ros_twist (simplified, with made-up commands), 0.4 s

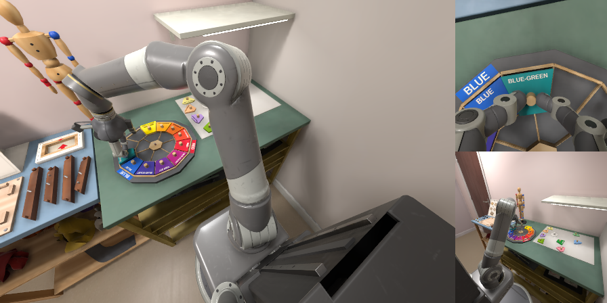R 560 281 60, 5 17 -98, 97 -24 1, 11, tips 0 -18 176, 30 109 168, 0 16 178, -30 109 168. Base. Camera 4 118 556, 52 -32 -79, -52 -85 0

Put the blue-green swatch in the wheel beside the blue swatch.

twist: {linear: {x: 0.004, y: -0.002, z: -0.021}, angular: {x: 0.01, y: 0.07, z: 0.00}}
gripper: {position: 0.000}
thumb: {thumb_x: 0.000, thumb_y: 0.000, thumb_z: 0.000}
index: {index_x: 0.000, index_y: 0.000, index_z: 0.000}
middle: {middle_x: 0.000, middle_y: 0.000, middle_z: 0.000}
ring: {ring_x: 0.000, ring_y: 0.000, ring_z: 0.000}
cmd_vel: {linear: {x: 0.000, y: 0.000}, angular: {z: 0.000}}
